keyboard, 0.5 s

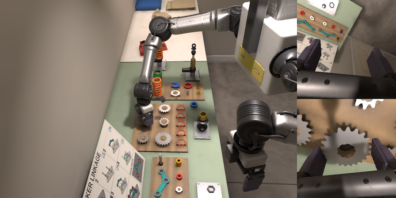R -78 986 1030, 0 100 0, 44 0 -90, 92. L 203 607 424, 0 100 0, 19 0 -98, 94. Base. Camera 1040, -4 64 77, 100 6 0

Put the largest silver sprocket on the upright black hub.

R> d88 r61 s18 i1 l2 x11
